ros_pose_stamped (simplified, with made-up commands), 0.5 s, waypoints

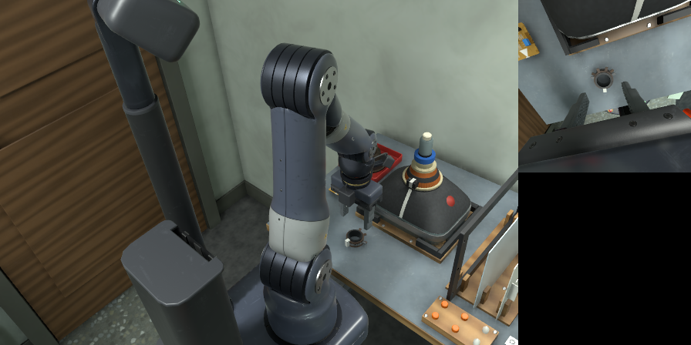R 326 67 91, -1 0 -100, 0 -100 0, 59. Camera -309 -427 960, 45 60 -66, 72 -69 -13
pose: {position: {x: 0.3261, y: 0.0670, z: 0.0914}, orientation: {x: -1.000, y: -0.001, z: 0.003, w: 0.001}}
gripper: {position: 0.0587}

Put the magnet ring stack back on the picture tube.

pose: {position: {x: 0.3264, y: 0.0683, z: 0.0262}, orientation: {x: -0.999, y: -0.045, z: 0.003, w: 0.000}}
